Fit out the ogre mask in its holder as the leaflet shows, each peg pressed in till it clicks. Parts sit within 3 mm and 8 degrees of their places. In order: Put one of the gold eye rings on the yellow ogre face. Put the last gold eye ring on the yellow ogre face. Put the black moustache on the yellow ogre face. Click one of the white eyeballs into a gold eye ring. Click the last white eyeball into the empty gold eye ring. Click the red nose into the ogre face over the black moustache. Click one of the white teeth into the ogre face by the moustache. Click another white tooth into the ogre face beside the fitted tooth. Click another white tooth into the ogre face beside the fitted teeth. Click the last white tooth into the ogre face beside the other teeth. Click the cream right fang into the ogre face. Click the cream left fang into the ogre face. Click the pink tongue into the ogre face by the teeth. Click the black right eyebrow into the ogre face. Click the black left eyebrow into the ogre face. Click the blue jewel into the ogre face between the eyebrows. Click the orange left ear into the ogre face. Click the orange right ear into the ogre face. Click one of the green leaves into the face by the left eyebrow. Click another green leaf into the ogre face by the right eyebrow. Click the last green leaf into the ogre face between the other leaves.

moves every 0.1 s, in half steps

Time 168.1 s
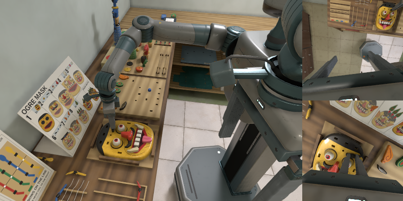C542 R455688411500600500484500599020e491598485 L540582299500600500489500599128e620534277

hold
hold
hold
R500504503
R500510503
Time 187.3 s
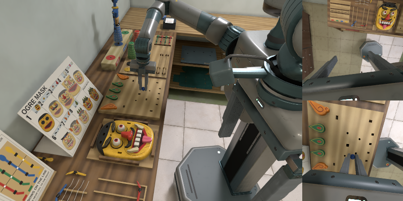C542 R490679470500600501599500485019e518587546 L540582300500600500489500599128e620534277

R437480378e417484388
R436490377e422490382
R436496377497500500500
R434498376
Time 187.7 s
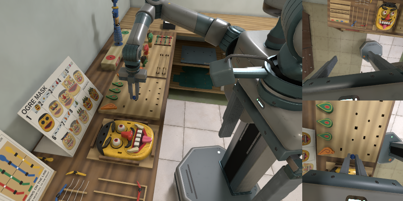C542 R477677446501600501599499485019e504585525 L540582300500600500489500599128e620534277

R436498377
R436498377
R436500377
R436502377e463514368
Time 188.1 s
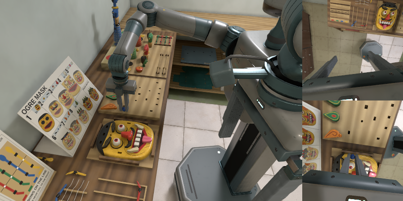C542 R466677424501600500599499485019e495587504 L540582299500600500489500599128e620534277

R436506380
R439514387
R444528399
R456542423
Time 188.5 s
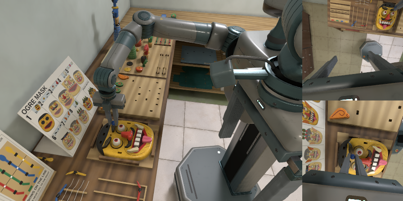C542 R457680406501600500599499485019e491591481 L540582299500600500489500599128e620534277

R471550450
R484544475
R493534492
R497518500
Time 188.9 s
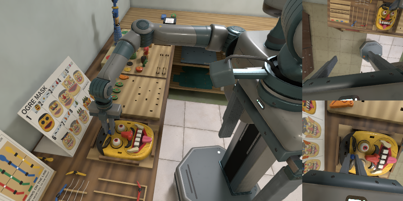C542 R453688399500600500599500485019e490597473 L540582299500600500489500599128e620534277

hold
R503502502
hold
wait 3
R502496504
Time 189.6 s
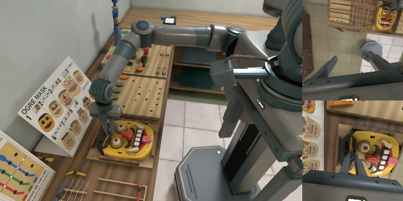C542 R453689399500600500599500485019e490598473 L540582299500600500489500599128e620534277

hold
R502496504
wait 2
R503502502
R503506502
